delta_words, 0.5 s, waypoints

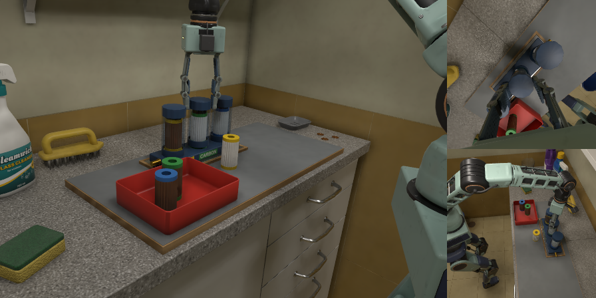R -43 225 911, 1 100 0, 96 -1 27, 57. Base. Camera 1268, 3 36 93, 100 -7 0

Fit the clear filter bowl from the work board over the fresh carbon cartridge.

R left 2 down 1 cw 63 close 9 B500500500
